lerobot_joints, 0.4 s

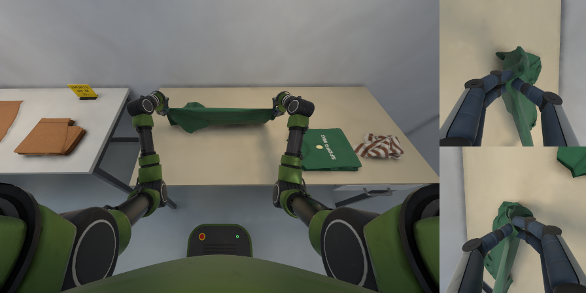R joints 12 22 99 26 -58 147, 728 -301 1006, 48 -1 -88, -84 -30 -46, 0, tips 0 -7 142, 12 8 144, -12 9 145. L joints 11 22 99 26 -58 147, 731 294 1006, 48 0 -88, 83 -31 46, 0, tips 0 5 141, 12 -7 145, -12 -7 144. Torso joints 614. Base. Head 0 57. Camera 105 0 1606, 54 0 -84, 0 -100 0
{"right_j1.pos": 11.9, "right_j2.pos": 22.3, "right_j3.pos": 99.4, "right_j4.pos": 25.9, "right_j5.pos": -58.3, "right_j6.pos": 146.9, "right_grip.pos": 0, "right_thumb_x.pos": 0.0, "right_thumb_y.pos": -7.4, "right_thumb_z.pos": 141.9, "right_index_x.pos": 11.5, "right_index_y.pos": 8.0, "right_index_z.pos": 144.4, "right_middle_x.pos": -11.5, "right_middle_y.pos": 8.8, "right_middle_z.pos": 144.5, "left_j1.pos": 11.3, "left_j2.pos": 22.5, "left_j3.pos": 99.0, "left_j4.pos": 26.3, "left_j5.pos": -58.1, "left_j6.pos": 146.6, "left_grip.pos": 0, "left_thumb_x.pos": 0.0, "left_thumb_y.pos": 5.4, "left_thumb_z.pos": 141.0, "left_index_x.pos": 11.5, "left_index_y.pos": -7.4, "left_index_z.pos": 144.7, "left_middle_x.pos": -11.5, "left_middle_y.pos": -6.9, "left_middle_z.pos": 144.1, "t1.pos": 613.9, "forward.pos": 0.0, "left.pos": 0.0, "turn_left.pos": 0.0, "pan.pos": 0.1, "tilt.pos": 57.4}

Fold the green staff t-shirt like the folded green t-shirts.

{"right_j1.pos": 13.5, "right_j2.pos": 12.7, "right_j3.pos": 104.6, "right_j4.pos": 29.8, "right_j5.pos": -53.3, "right_j6.pos": 142.1, "right_grip.pos": 0, "right_thumb_x.pos": 0.0, "right_thumb_y.pos": 13.5, "right_thumb_z.pos": 129.6, "right_index_x.pos": 11.5, "right_index_y.pos": -8.7, "right_index_z.pos": 135.9, "right_middle_x.pos": -11.5, "right_middle_y.pos": -10.6, "right_middle_z.pos": 134.7, "left_j1.pos": 12.2, "left_j2.pos": 12.8, "left_j3.pos": 104.3, "left_j4.pos": 29.4, "left_j5.pos": -53.0, "left_j6.pos": 142.4, "left_grip.pos": 0, "left_thumb_x.pos": 0.0, "left_thumb_y.pos": -14.4, "left_thumb_z.pos": 128.9, "left_index_x.pos": 11.5, "left_index_y.pos": 11.3, "left_index_z.pos": 135.4, "left_middle_x.pos": -11.5, "left_middle_y.pos": 10.0, "left_middle_z.pos": 135.3, "t1.pos": 613.9, "forward.pos": -0.2, "left.pos": 0.0, "turn_left.pos": 0.0, "pan.pos": -0.1, "tilt.pos": 57.5}
